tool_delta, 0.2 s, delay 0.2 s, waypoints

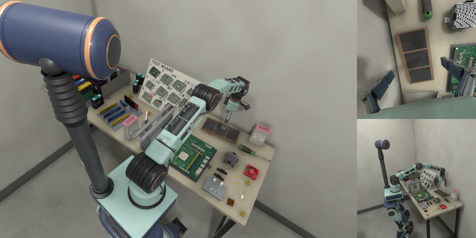R 395 898 849, 0 100 -1, -38 -1 -92, 138. Base. Camera 1009, 8 73 68, 99 -11 0

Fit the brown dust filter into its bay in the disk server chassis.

R503496562501500506500
